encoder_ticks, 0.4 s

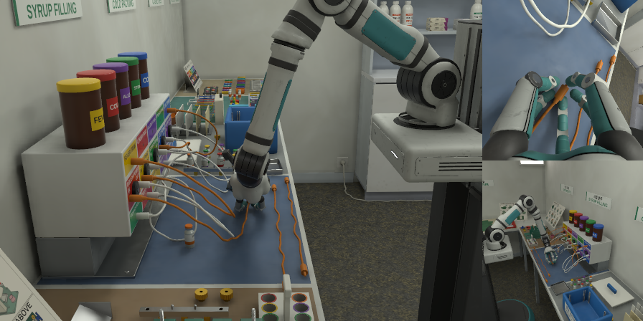R joints -17 47 114 -61 55 -95, 504 -52 836, 3 -74 -67, -96 16 -23, 27, tips 0 -21 146, 21 -6 147, 12 17 146, -13 18 147, -21 -7 147. Torso joints 697. Base. Camera 496 1192 1375, 2 -94 -33, -100 -2 -2
1855,2584,3344,1351,2670,971,27,0,-21,146,21,-6,147,12,17,146,-13,18,147,-21,-7,147,697,0,0,2048

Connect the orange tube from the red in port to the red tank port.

1783,2689,3284,1293,2848,1058,18,0,-18,145,15,-5,145,10,14,144,-9,13,145,-17,-5,145,697,0,0,2048
